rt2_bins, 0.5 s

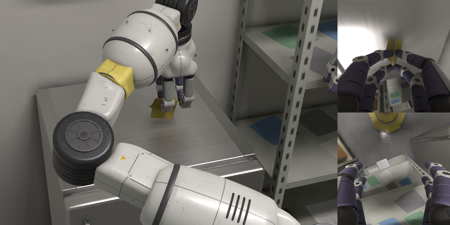R 571 0 1032, 0 0 -100, 17 99 0, 202, tips 29 -117 235, 29 116 235, -29 116 235, -29 -116 235. L 687 544 929, 22 -4 -97, 97 9 22, 2, tips 30 15 230, 29 -12 228, -29 -9 236, -29 10 236. Camera -634 766 1768, 82 -13 -55, -14 -99 3

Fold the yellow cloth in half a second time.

0 128 128 128 128 128 128 0 128 128 128 128 128 128 128 128 128 128 128 128 152 130 124 144 58 129 255 128 128 128 128 129 128 128 128 128 128 128 128
